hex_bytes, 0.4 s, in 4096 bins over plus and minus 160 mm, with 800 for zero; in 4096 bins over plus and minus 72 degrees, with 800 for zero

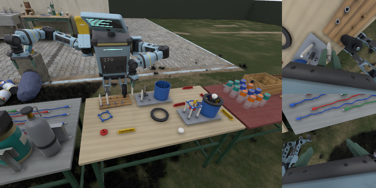R -915 504 996, 0 100 0, -97 0 -23, 110. L -49 659 1015, -1 100 -1, -67 0 74, 15. Base. Camera 833, 3 59 80, 100 -4 0

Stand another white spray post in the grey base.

8008008008008008000004C171A8A8800800800E87800800800
